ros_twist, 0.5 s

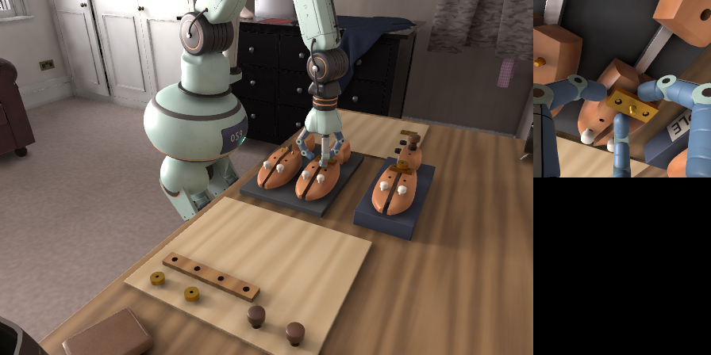R 383 -83 66, 0 0 -100, 100 0 0, 36, tips 0 -26 133, 23 13 133, -22 12 133. Base. Camera 698 -959 538, -42 76 -49, 88 48 0

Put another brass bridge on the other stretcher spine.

twist: {linear: {x: 0.001, y: 0.003, z: 0.039}, angular: {x: 0.00, y: 0.00, z: 0.00}}
gripper: {position: 0.038}
thumb: {thumb_x: 0.000, thumb_y: 0.000, thumb_z: 0.000}
index: {index_x: 0.000, index_y: 0.000, index_z: 0.000}
middle: {middle_x: 0.000, middle_y: 0.000, middle_z: 0.000}
cmd_vel: {linear: {x: 0.000, y: 0.000}, angular: {z: 0.000}}
